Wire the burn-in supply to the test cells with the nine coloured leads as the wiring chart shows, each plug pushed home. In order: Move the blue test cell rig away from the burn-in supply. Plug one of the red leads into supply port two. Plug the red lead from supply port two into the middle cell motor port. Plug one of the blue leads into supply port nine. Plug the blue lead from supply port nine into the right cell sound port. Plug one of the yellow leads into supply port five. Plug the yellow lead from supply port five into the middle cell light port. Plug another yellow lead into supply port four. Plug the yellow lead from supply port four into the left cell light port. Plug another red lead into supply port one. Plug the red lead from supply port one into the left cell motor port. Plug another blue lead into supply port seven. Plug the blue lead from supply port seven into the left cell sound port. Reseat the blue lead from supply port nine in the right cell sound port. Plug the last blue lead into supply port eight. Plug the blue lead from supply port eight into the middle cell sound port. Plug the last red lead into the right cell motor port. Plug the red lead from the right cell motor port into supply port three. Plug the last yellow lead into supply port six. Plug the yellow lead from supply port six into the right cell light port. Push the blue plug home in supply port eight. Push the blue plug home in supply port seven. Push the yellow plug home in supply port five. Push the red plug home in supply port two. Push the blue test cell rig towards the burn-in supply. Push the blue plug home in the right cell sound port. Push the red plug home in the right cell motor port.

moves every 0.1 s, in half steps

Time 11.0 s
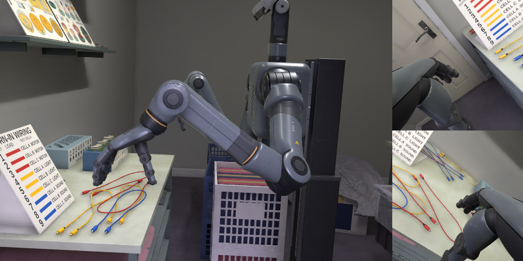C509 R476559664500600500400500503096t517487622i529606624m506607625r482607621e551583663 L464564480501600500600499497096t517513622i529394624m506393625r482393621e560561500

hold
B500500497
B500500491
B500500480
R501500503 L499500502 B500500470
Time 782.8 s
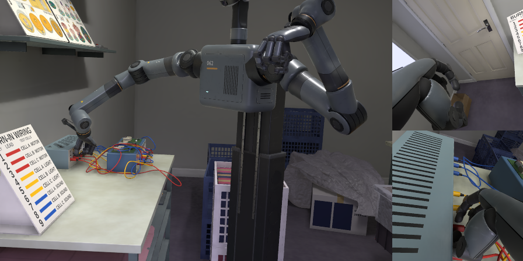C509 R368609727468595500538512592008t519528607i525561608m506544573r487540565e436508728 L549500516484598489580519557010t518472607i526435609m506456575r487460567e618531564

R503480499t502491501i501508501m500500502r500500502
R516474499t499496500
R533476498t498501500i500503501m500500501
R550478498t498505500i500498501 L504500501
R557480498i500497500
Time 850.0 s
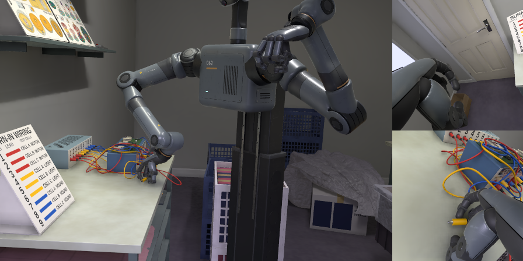C509 R455618664485598484438504579019t518521608i526569609m506544573r487540565e429520698 L549500516484598489580519557010t518472607i526435609m506456575r487460567e618530564

R499474504497494501500t500504500
R502478511494482501500
R505488518492472504500t499505499r500500501
R506492519490468508500i500496499m500500499r500500499
R506494519490470508500t500499500i500499500m500499500r500500501
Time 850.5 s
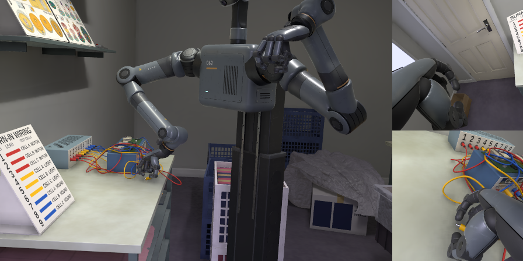C509 R456614668486596474423506563010t518527607i526564608m506544575r487540566e428515702 L549500516484598489580519557010t518472607i526435609m506456575r487460567e618530564

R505496513492476504500t500499500i500499500r500499500e493480493
R503496509493482503500t501505498i500495498m500500498r500500498e488476468
R499498504497490501500t500502500i500501500m500501500r500500501e492484473
Ri500502501r500500501
Rm500500501
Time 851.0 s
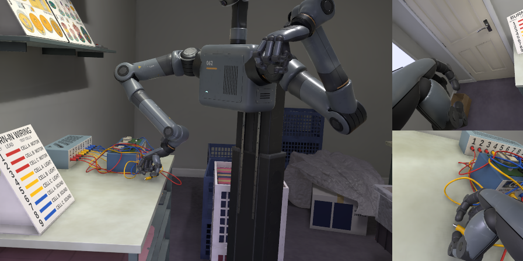C509 R456613669488594469416507554009t518529607i526564608m506544575r487540567e426510699 L549500516484598489580519557010t518472607i526435609m506456575r487460567e618531564

hold
R502496504
R508478517e496482495
R513458533e494466491
R515452539501500503500e492464487
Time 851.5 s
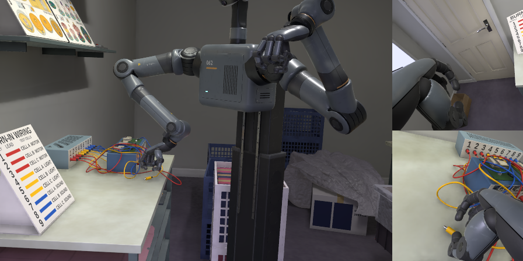C509 R458607674488595469416507554010t518528607i526565609m506544575r487540567e425506698 L549500516484598489580519557010t518472607i526435609m506456575r487460567e618530564

R512458535e492468483
R507474522e496480485
hold
R502500501
hold
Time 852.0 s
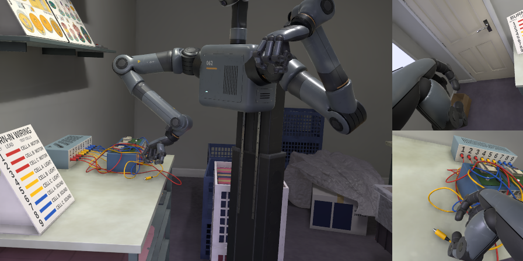C509 R460603678488595470416506554010t518528607i526565609m506544575r487540567e424502696 L549500516484598489580519557010t518472607i526435609m506456575r487460567e618530564

R500502500500502500500
R502506501500512500500
R504514501500524500500
R506524499498536499500
R507534500498542499500
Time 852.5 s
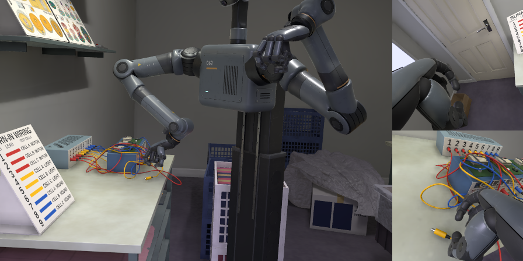C509 R460607678482594473430507571010t518528607i526565609m506544575r487540567e425507696 L549500516484598489580519557010t518472607i526435609m506456575r487460567e618530564

R507542500498534499500
R506542502498524499500
R504526501501512498500
hold
hold
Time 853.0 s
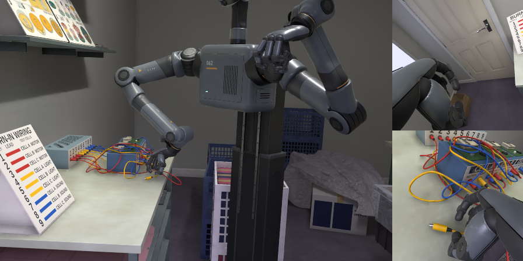C509 R461613678478595476441507581010t518528607i526565609m506544575r487540567e427515696 L549500516484598489580519557010t518472607i526435609m506456575r487460567e618530564

hold
R488508489
R477516480497502501500
R477518480
R485518487500500500500
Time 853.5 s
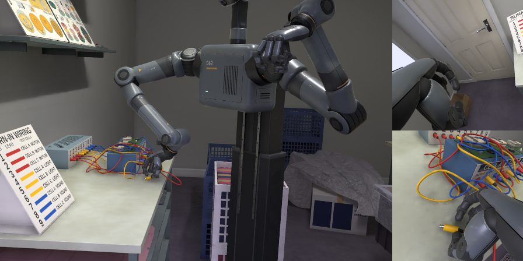C509 R457617675478594475442507581010t518528607i526565609m506544575r487540567e427515695 L549500516484598489580519557010t518472607i526435609m506456575r487460567e618530564

R492518494
R498516499
R500510500
hold
Rt499504501i499496501
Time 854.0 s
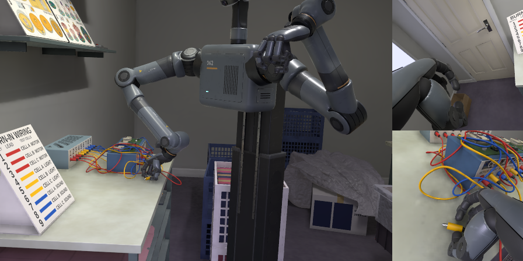C509 R457619674477594476442507581010t518528607i526565608m506544575r487540567e427516694 L549500516484598489580519557010t518472607i526435609m506456575r487460567e618530564

hold
hold
Ri499495500
hold
Rt499499501i499495500
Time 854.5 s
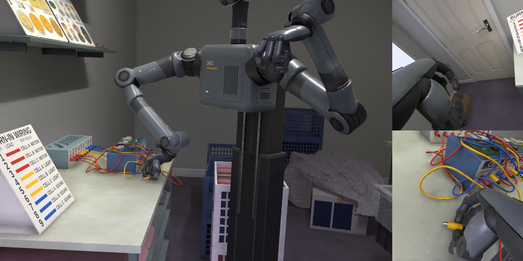C509 R457619674478594476442507581003t518532607i525558608m506544575r487540567e427516694 L549500516484598489580519557010t518472607i526435609m506456575r487460567e618531564

Rt499496501i499496501
Rt500499501i500499500r500500499
Rt500503500i500498499m500500498r500500497
Rm500500497
Ri500497499r500500497
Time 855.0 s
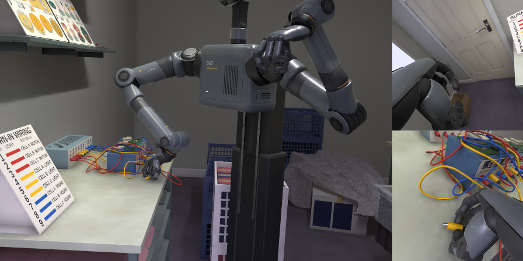C509 R457619674478594476442507581002t518532606i525556608m506544573r487540564e427516694 L549500516484598489580519557010t518472607i526435609m506456575r487460567e618530564

Rm500500497r500500497
hold
Rt500503500m500500497r500500497
hold
Rt500506499i500494498m500500497r500501498
Rt500510497i499491495m500500497r500501498
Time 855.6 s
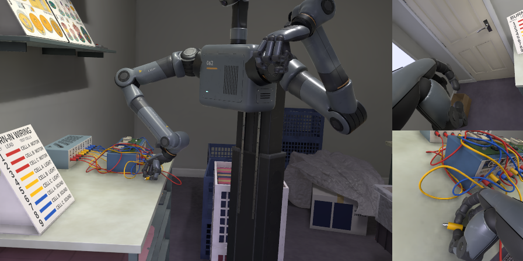C509 R457619674478594476442507581000t518533606i525555608m506544568r487541560e427516694 L549500516484598489580519557010t518472607i526435609m506456575r487460567e618530564

Rt501512496i499489494m500500497r500501498
Rt501512496m500500497r500501498
R499500502r500501498
R501490503m500501498
R500474510500502500500
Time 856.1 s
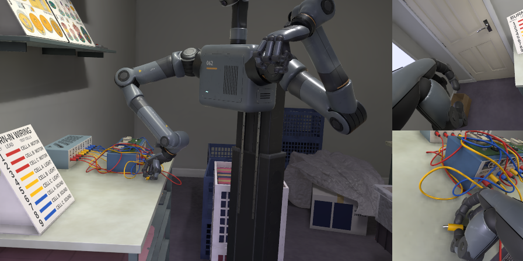C509 R457618674478594476442507581000t516534606i525555608m506544564r487542557e427516695 L549500516484598489580519557010t518472607i526435609m506456575r487460567e618531564

R500458522500506500500t502508497i499492496r500501499
R501454552500512500500t502505499i499495498m500500499
R501460590498522499500
R499470618498528499500
R500478631498532499500
